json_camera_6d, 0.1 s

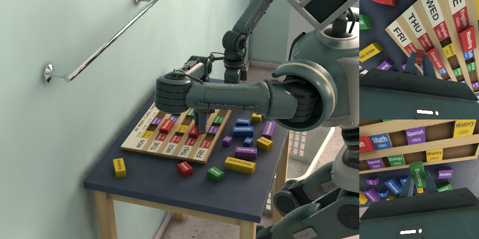R 184 -73 1840, 4 86 52, 24 -51 83, 29. L 64 23 1691, 3 85 52, -43 -46 78, 20. Base. Camera 983, -3 -85 -52
{"right": {"position": [0.184, -0.073, 1.840], "rotation": [-0.971, -0.088, 0.223, 0.236, -0.511, 0.827], "gripper": 0.029}, "left": {"position": [0.064, 0.023, 1.691], "rotation": [-0.903, 0.250, -0.348, -0.427, -0.461, 0.778], "gripper": 0.020}, "base": [0.000, 0.000, 0.000]}

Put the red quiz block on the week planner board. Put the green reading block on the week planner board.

{"right": {"position": [0.176, -0.073, 1.841], "rotation": [-0.818, -0.272, 0.507, 0.574, -0.446, 0.687], "gripper": 0.017}, "left": {"position": [0.044, 0.016, 1.703], "rotation": [-0.974, 0.145, -0.171, -0.222, -0.504, 0.835], "gripper": 0.012}, "base": [0.000, 0.000, 0.000]}
